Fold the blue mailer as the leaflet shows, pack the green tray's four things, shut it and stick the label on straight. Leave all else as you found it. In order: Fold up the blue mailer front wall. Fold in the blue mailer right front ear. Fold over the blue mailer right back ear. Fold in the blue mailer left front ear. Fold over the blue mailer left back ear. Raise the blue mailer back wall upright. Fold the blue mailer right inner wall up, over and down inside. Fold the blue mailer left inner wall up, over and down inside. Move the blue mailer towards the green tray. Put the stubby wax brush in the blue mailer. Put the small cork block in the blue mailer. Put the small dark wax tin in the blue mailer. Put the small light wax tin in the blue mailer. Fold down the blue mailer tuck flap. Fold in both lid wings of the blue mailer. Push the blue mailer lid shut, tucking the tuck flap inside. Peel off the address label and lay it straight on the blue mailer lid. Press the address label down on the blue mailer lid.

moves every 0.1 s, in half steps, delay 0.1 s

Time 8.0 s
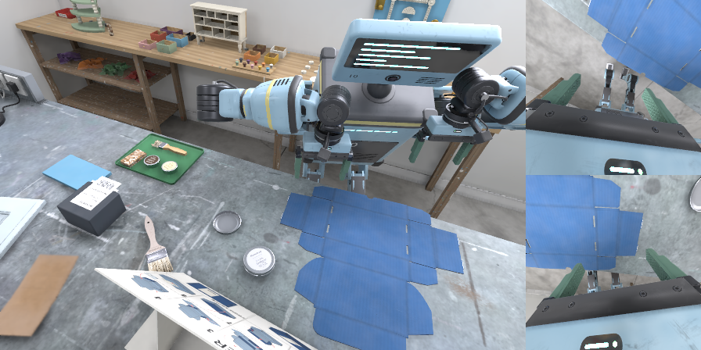C543 R543640390500600500400500505110e472601419 L621633399499600500400499506110e696596401

hold
R500494500e500510491 L500494500e498504495
R500482500e503522479 L500482500e495506487
R500468500e506522472 L500468500e492498483
R499454502499500502500e509512474 L500456500498500499500e490486487
R500446500497500501500e515502476 L499448502e489478491
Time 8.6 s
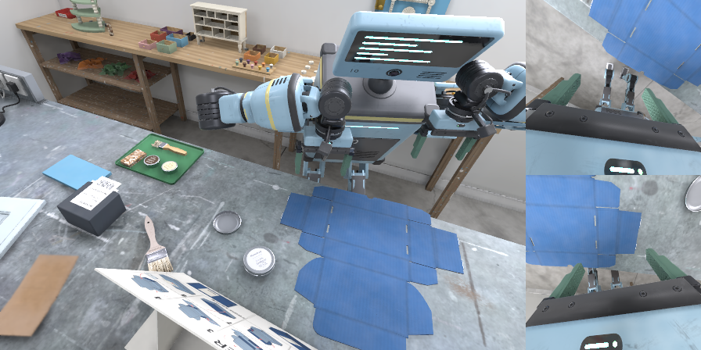C543 R543635391500600499400500505110e473605416 L621628399499600500400499506110e695596399

R499454502e512494483 L501452503e492476494
R500456500e511486490 L500454500e495472498
R500462500e510482493 L500460500e496472500
R500466500e509484495 L500468500500500500500e497476501
R500468500e508482497 L500470500e499476502
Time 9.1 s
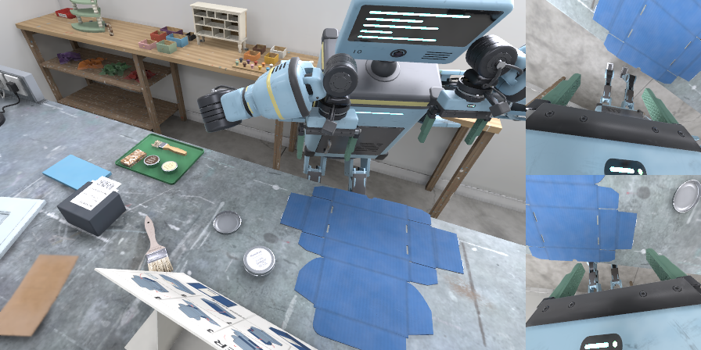C543 R543623391500600498400500505110e476602412 L621615399500600499400500506110e693589398

R500466500e506476501 L500466500e497474501
R500462500e504464506 L500460500e497472501
R500466500e501460512 L500464500e497474503
R501480498502500501500e499468513 L501480498502500501500e498482504
R499496497 L500496496e498498499
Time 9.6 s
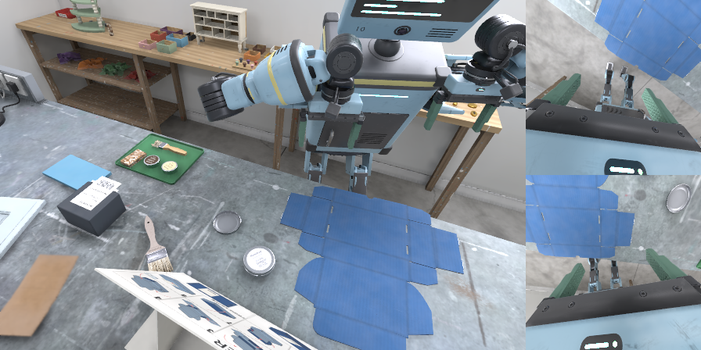C543 R543613391499600499400499505110e477593413 L621606399499600500400499506110e692581399

R499504497 Le497504497
L500504500
L499494502500500500500
R501496503500500500500
hold
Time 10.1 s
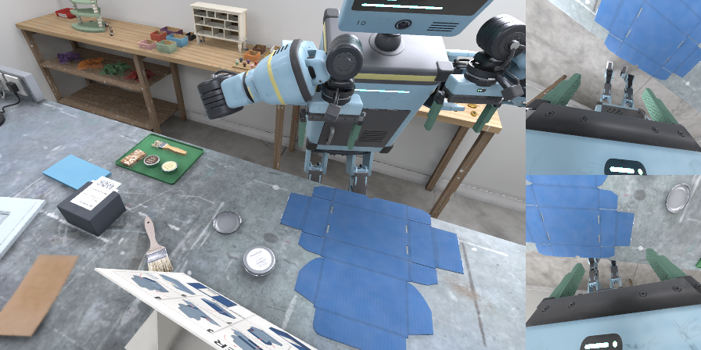C543 R543614391499600499400499505110e477593413 L621606399499600501400499506110e692582398

R503498499501500498500
R504500500502502496500
R510502502502504495500
R517506505504506491500
R525508507506508487500e499500502
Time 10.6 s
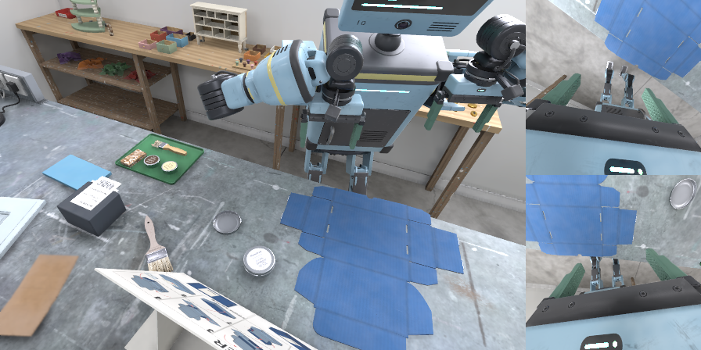C543 R545614391504600501400504508110e477594413 L621606399499600501400499506110e692582398

R529508508508510486500e499500502
R535506511510512483500e499500502
R541510512513514480500e501508498
R546508514517516477500e501510498
R552504516520520474500e501512498
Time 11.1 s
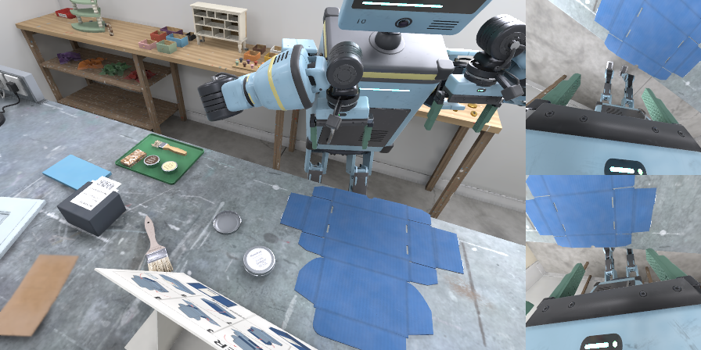C543 R554617394518598510403516519110e477595413 L621606399499600501400499506110e692581399

R556500516523524473500e501510498
R560498518526526472500e498512499
R563492517530528472500e498510499
R564486518535532470500e498516499
R568482515540536469500e498516499
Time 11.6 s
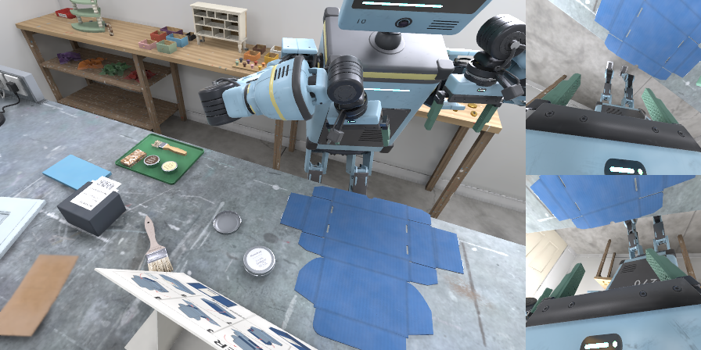C543 R569616398546585525417531547110e477597413 L621606399499600501400499506110e692581399

R567474512544536469500e498518499 L500500500
R565468507549538469500e501518498
R564462498555542470500e498520499
R559458489559542469500e497520501
R554454478564542469500e497520501
